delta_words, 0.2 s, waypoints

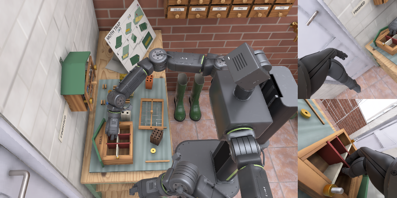R -172 1078 511, -24 97 -9, 6 -8 -100, 2, tips 13 31 104, 21 45 106, 5 45 105, -8 36 47, -18 35 43. L 2 814 187, 0 100 0, 100 0 4, 81, tips 13 11 103, 20 -89 104, 6 -90 105, -8 -34 56, -18 -33 50. Base. Camera 1953, 1 83 56, 100 -1 0

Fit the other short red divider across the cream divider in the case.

R down 4 tipaway 0 open 1t500499500i500501500m500501500r500500500l500500500 L right 0t500500500i500500500m500500500r500500501l501500500 B500500500
